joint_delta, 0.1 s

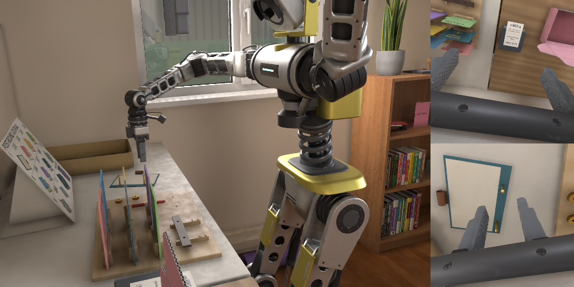R joints 90 65 -109 92 -91 71 -158, 444 -373 111, 0 0 -100, -11 99 0, 40. L joints -22 141 50 83 -44 106 -148, 391 266 527, 0 0 -100, 0 100 0, 110. Torso joints 449. Base. Camera 494 909 504, -24 -93 -27, -97 26 -4

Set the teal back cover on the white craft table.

R463485494479489461499500 B500500500
